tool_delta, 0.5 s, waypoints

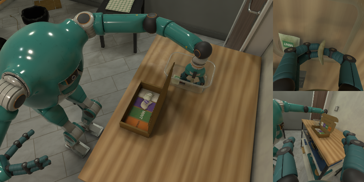R -316 643 234, 77 7 64, 63 -28 -73, 126, tips 0 -75 146, 12 74 147, -12 74 147. L 269 817 616, -1 100 0, 95 1 -31, 0, tips 0 12 129, 12 -4 130, -12 -3 130. Base. Camera 818, 0 82 58, 100 -1 0

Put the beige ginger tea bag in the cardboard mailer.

R500500500 L500499459494499500500t500494497i500504498m500505498 B500500500
